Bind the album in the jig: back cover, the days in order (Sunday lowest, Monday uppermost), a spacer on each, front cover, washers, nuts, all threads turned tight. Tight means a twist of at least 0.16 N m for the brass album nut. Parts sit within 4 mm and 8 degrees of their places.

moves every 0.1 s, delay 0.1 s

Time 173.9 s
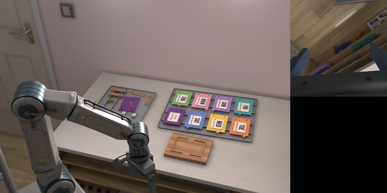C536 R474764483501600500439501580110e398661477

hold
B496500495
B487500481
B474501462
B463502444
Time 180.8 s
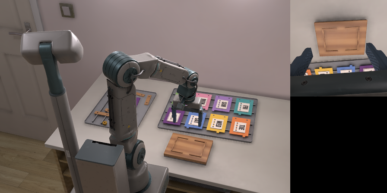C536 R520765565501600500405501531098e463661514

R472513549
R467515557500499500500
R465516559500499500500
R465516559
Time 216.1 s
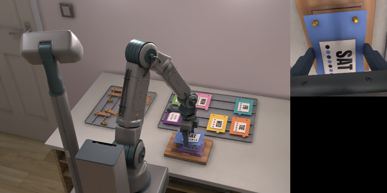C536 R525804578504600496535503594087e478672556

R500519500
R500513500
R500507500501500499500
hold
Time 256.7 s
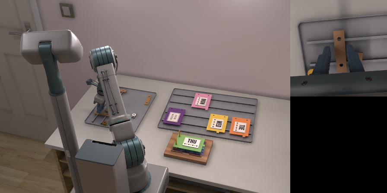C536 R412810651474596509534500594029e437692583

hold
hold
hold
R500505501
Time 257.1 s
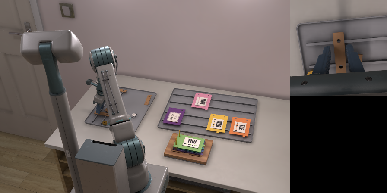C536 R412810651474596509534500594029e437692583

R500510501
R500512501
R500510500
R500506500
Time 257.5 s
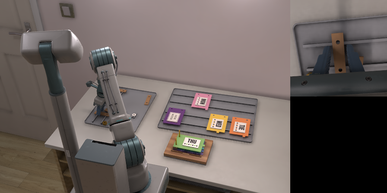C536 R411814652474596509535500594029e437694585

hold
hold
R500500500500500500490
hold
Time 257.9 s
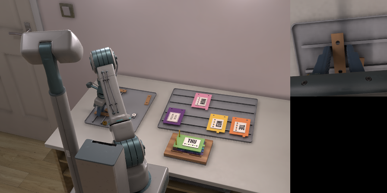C536 R411815652474596509534500594027e437695586

hold
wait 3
R501490499
R502479498500501500500
R510469493500505500500
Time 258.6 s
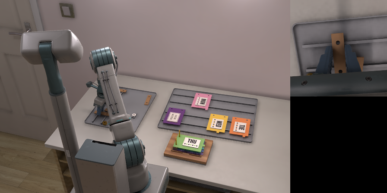C536 R412813652474596509535500594022e437694585

R519467485500510500500
R534468475500517500500
R544471466500522500500
R551475461499525500500
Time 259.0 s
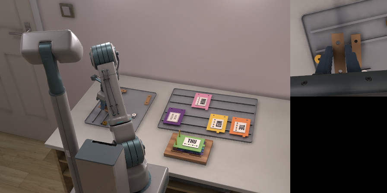C536 R422800645476596514550500587022e440684575

R553477460499526500500
R554481460499527500500
R555485459500527500500
R555492458499527499500
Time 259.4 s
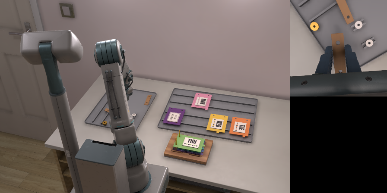C536 R444791631482596522578500563022e448672559

R556497458499528499500
R556500458499528500500
R557501458500528500500
R557502457500528500500
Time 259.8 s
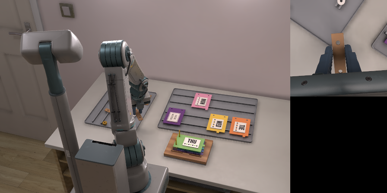C536 R467790615491596527596501529022e455666547

R556503457499528499500
R556503458499527499500
R554503460499526499500
R547505465500523500500
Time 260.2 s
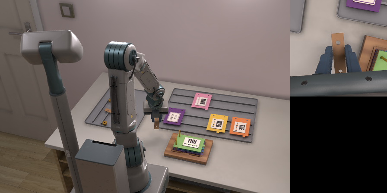C536 R491790600502596528600500491022e461664539

R538507471500519500500
R527507480499513500500
R517505487499508499500
R509502494500504499500
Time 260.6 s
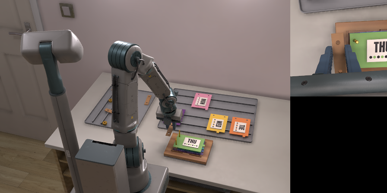C536 R506793590508596526595501468022e465664539

R503501498
R500500501500500500500
hold
R500500500
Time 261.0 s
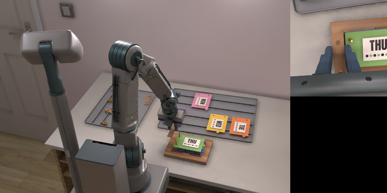C536 R507793589509596526594500466022e465664539

R504501498
R511502495501500500500
R515503494
R514503494502500500500
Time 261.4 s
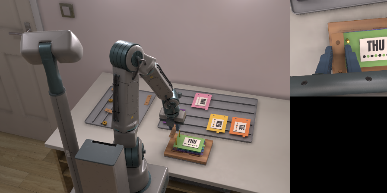C536 R510794588509596527594500466022e466664540

R509503496
R504504497
R501505499
R500506500
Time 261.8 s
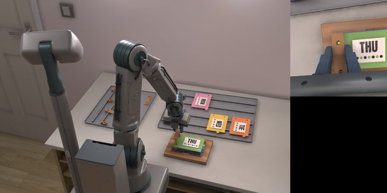C536 R513795586509596528594501466022e469665541

R500511501
R501519501
R501523501
R501521500
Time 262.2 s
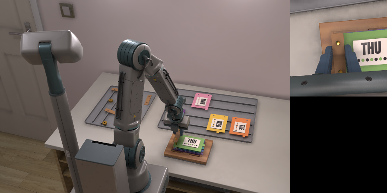C536 R513801587509596528594501466022e472666546

R500514500
hold
hold
hold
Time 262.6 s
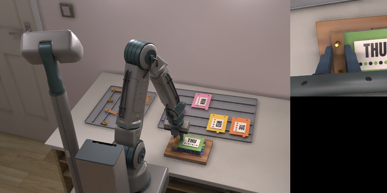C536 R513806586509596527594501466022e478669551

R501500500500500500510
R501500500500500500507
R500500500
hold
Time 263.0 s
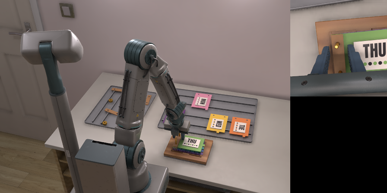C536 R513806586509596527594501466029e478669551

R500498500
R500489500
R500478501
R503468502
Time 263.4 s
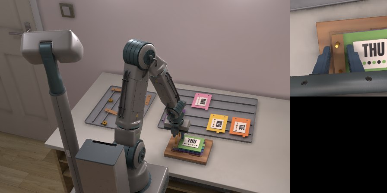C536 R513803587509596527594501466029e476668549

R507464504499500501500
R521471511496500502500
R539483521493499502500
R553497530492499503500
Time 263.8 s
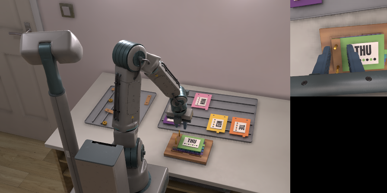C536 R518791590508596525594501466029e469665542

R558505533491499503540
R557512531492499503540
R555520531492498503540
R552529530493499503531
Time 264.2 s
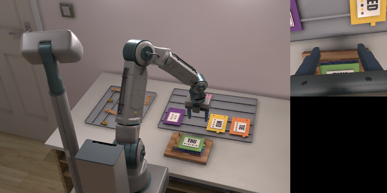C536 R540793604504599513595500468072e475676565

R548535528493499502500
R542534524494499502500
R535530520496499501500
R527522515497499501500
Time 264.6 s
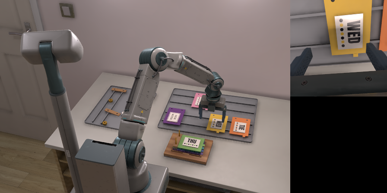C536 R558806616500600502595500469099e489696584

R518514511
R510507506499500500500
hold
hold
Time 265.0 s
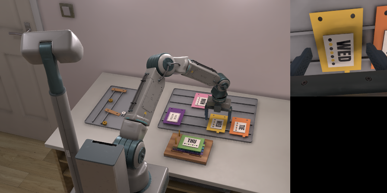C536 R564812620500600500595500470099e495706589

hold
hold
R500501500
R500505500
R501509500
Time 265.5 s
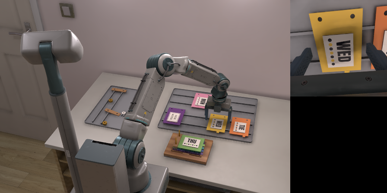C536 R564812620500600500595500470099e495706589

R501510500
R501508500
R500506500
hold
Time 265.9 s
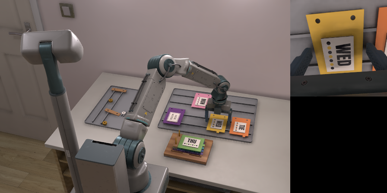C536 R564815620500600500595500470099e496708590

hold
hold
R499500500500500500497
R500500500500500500496
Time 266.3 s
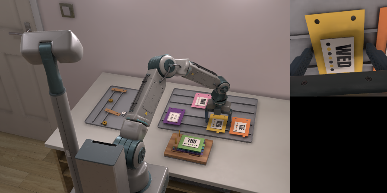C536 R564816620500600500595500470099e496709590

hold
R500500500500500500497
hold
R500500500500500500497
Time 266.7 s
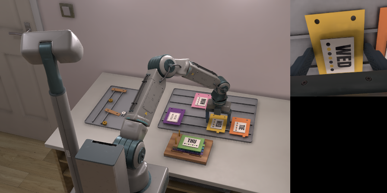C536 R564816620500600500595500470092e497709590

hold
R500500500500500500497
hold
hold
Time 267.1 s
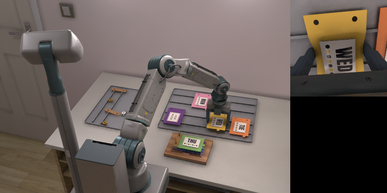C536 R564816620500600500595500470087e497709590

R500489500
R500478500
R500464500
R499459498500499500500
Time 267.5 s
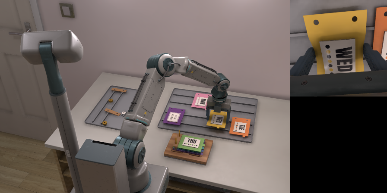C536 R564811620500600500595500470087e495707589

R496456495500495500500
R489461490500489500500
R476474479499476501500
R465489468499464501500
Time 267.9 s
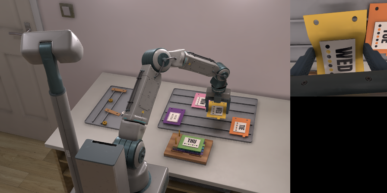C536 R561794618500600500598500480087e491697584

R458498462499457501500
R457500461499456500500
R457501461498456500500
R457501460498456500500
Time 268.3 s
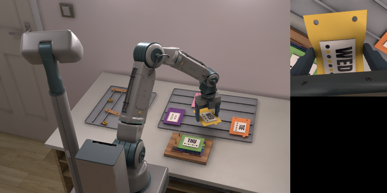C536 R546793602501600498593500537087e484682571

R459500461498456500500
R461501463498459500500
R466505469499465500500
R473510475499472500500
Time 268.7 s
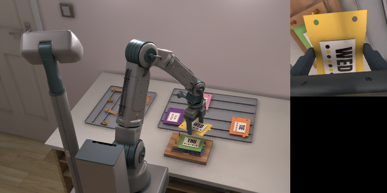C536 R531793585503600497557501582087e478672556

R483512483499481500500
R490511490499489500500
R496507496500495500500
hold
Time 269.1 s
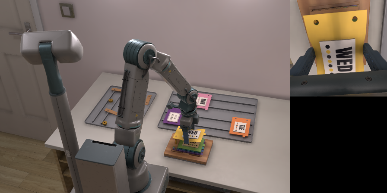C536 R525798579504600497535502594087e477669551

hold
R500500501
hold
hold
R500500500
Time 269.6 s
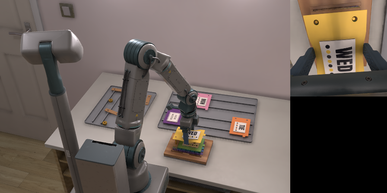C536 R525798579504600497534501594087e477669551

R500501499
R500503499
R500507500
R500512500
R500517500
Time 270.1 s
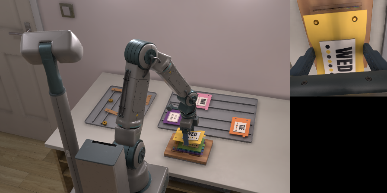C536 R525800579504600497534501594087e478670552

R500517500
R500514500
R500508500
hold
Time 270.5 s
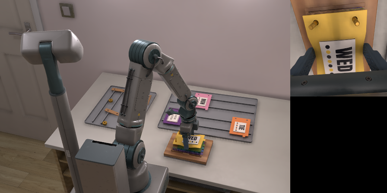C536 R525806578504600497534502594087e481672556

hold
hold
R500500499500500500510
hold
hold
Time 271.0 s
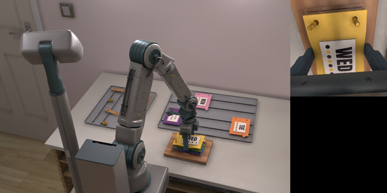C536 R525807578504600497534501594097e482673557

hold
R500494500
R500484500
R498471502
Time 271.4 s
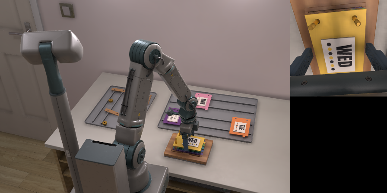C536 R525807578504600497534501594097e481673556

R494461505500500501500
R483463515500501502500
R467477529501502503500
R454492541502502504500
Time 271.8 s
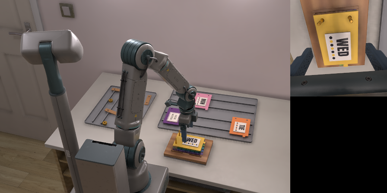C536 R522793581503600497535501594097e474667547

R449499546502501505500
R449500546502501505500
R448502546502502505500
R448505547503502505460
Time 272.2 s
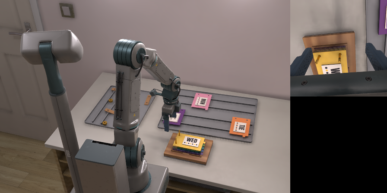C536 R501790597497600499537502593097e467667549

R449508547503502505460
R449511546503501505460
R449514545503501505473
R450515545503501505500
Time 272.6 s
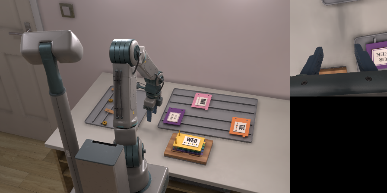C536 R479793614490600502539502592045e462670557

R450515546503502505500
R450515546503502505500
R450515546503502505500
R451515545503501505500
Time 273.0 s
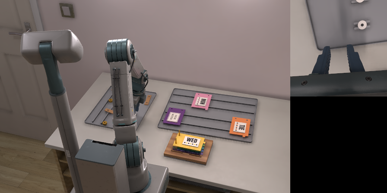C536 R458800631484599505541502591029e456676568

R452515544503501504500
R457516540503502504500
R464517533
R475515525502501503500
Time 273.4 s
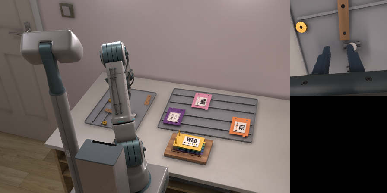C536 R437806646478597508543502590029e449685579

R483511516
R492507509
hold
hold
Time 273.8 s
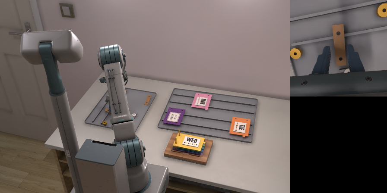C536 R428811653475596510543502590029e446691585

R500499500
hold
R500501500
R501506500501500501500
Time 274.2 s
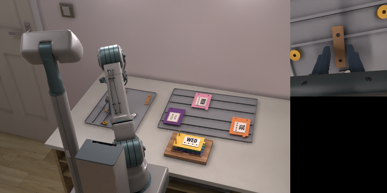C536 R428811653475596510543502590029e445692585

R502510500
R501512500501501500500
R500510500
R499506500
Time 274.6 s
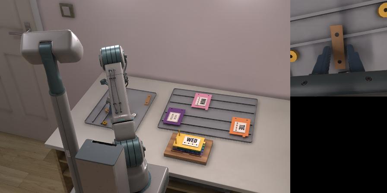C536 R429814654475596511544501590029e447693587

R500503501
hold
hold
R500500499500500500489
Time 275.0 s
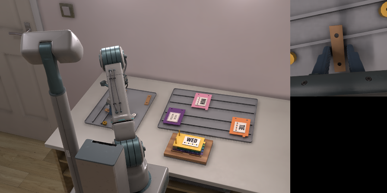C536 R428816654475596512544501590029e446694587

hold
hold
hold
hold
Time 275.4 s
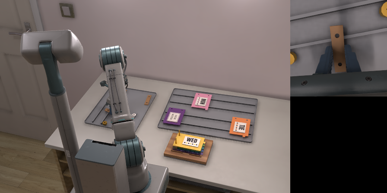C536 R428816654475596512544501590022e446694587

hold
R500489500
R501478499500501500500
R507468492500504500500
R516467484499509499500
